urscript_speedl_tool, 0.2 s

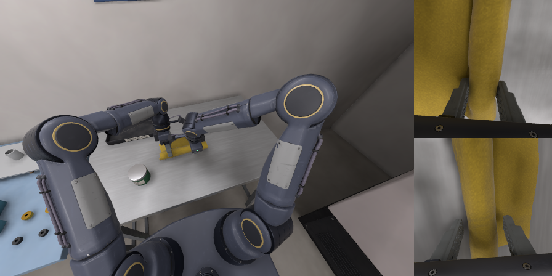R -63 549 405, -8 95 30, -28 -31 91, 51. L -178 553 375, 11 93 -35, 28 -37 -88, 34. Base. Camera 579, 0 77 64, 100 0 0

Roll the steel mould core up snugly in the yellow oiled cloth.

speedl(in_tool([0.003, -0.006, 0.014, -0.56, 0.04, -0.01]), a=5) # right
rq_move(191) # right
speedl(in_tool([0.001, -0.008, -0.007, -0.55, -0.01, 0.01]), a=5) # left
rq_move(141) # left
set_base([0.000, 0.000, 0.00])
